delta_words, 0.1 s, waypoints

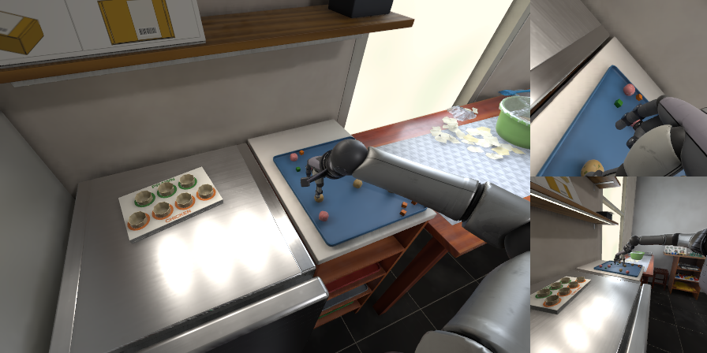R 128 493 464, 0 100 1, -22 -1 98, 38, tips 13 5 104, 13 74 105, 5 36 62, -8 34 55. Base. Camera 562, 0 71 71, 100 0 0

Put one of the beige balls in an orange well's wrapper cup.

R right 27 down 7 near 2 tipnear 1 open 1t500500500i500500500m500500500r500500500 B500500500
